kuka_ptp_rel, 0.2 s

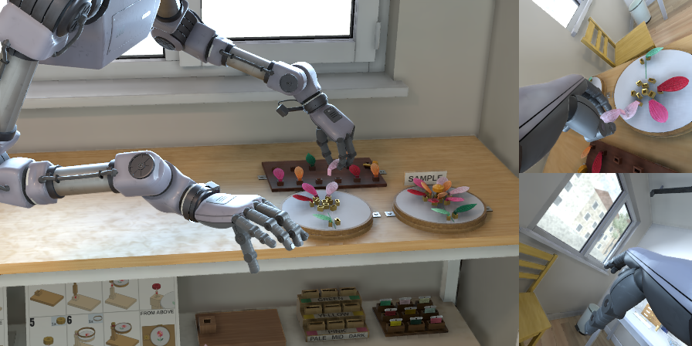R joints -32 2 134 137 28 -134, 406 -236 252, 67 -20 -71, 67 -25 70, 96, tips 15 -12 123, 26 105 124, 5 106 125, -16 106 122, -40 102 103. L joints -21 49 98 57 -36 -34, 388 500 104, 12 17 -98, -86 51 -2, 22, tips 15 -28 124, 22 -64 125, 5 -65 125, -12 -43 56, -28 -39 51. Torso joints 652. Base. Camera 669 -1424 930, -22 89 -41, 97 25 2

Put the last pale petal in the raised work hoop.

R: PTP_REL {A1 0.03, A2 0.06, A3 0.00, A4 0.01, A5 0.05, A6 0.03}
L: PTP_REL {A1 5.19, A2 -1.84, A3 -1.81, A4 8.47, A5 -7.49, A6 -17.78}
L: GRIP(6.7)
